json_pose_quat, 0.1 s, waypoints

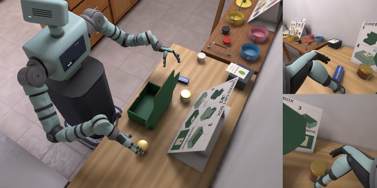R 612 -210 97, 31 41 -86, 90 -41 13, 81, tips 13 -8 104, 18 87 105, 3 87 105. L 541 312 119, 56 -47 -68, -62 -79 3, 81, tips 13 8 104, 18 -86 105, 3 -86 105. Base. Camera 877 -507 1130, -31 45 -84, 85 52 -4
{"right": {"position": [0.612, -0.210, 0.097], "rotation": [0.086, -0.802, -0.535, -0.252], "gripper": 0.081, "thumb": [0.013, -0.008, 0.104], "index": [0.018, 0.087, 0.105], "middle": [0.003, 0.087, 0.105]}, "left": {"position": [0.541, 0.312, 0.119], "rotation": [0.143, 0.869, -0.293, 0.373], "gripper": 0.081, "thumb": [0.013, 0.008, 0.104], "index": [0.018, -0.086, 0.105], "middle": [0.003, -0.086, 0.105]}, "base": [0.000, 0.000, 0.000]}

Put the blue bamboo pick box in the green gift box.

{"right": {"position": [0.624, -0.200, 0.071], "rotation": [0.090, -0.798, -0.539, -0.255], "gripper": 0.074, "thumb": [0.013, -0.003, 0.104], "index": [0.018, 0.081, 0.105], "middle": [0.003, 0.082, 0.105]}, "left": {"position": [0.546, 0.310, 0.113], "rotation": [0.123, 0.889, -0.247, 0.365], "gripper": 0.060, "thumb": [0.013, -0.004, 0.104], "index": [0.018, -0.074, 0.105], "middle": [0.003, -0.074, 0.105]}}
